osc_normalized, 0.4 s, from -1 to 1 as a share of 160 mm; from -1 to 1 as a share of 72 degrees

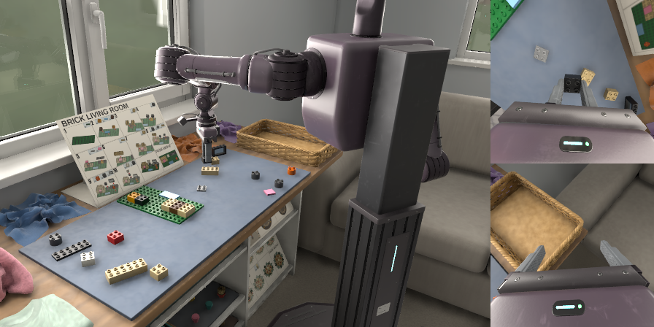R 450 -315 157, 65 -18 -74, -26 -96 1, 110. L 493 267 98, 0 0 -100, 99 -14 0, 31. Base. Camera -782 768 683, 81 -42 -41, -45 -89 3

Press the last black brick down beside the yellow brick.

[0.000, 0.003, 0.001, 0.000, 0.000, 0.000, -1.00, -0.078, 0.594, 0.000, 0.003, -0.002, 0.570, 1.00, 0.000, 0.000, 0.000]
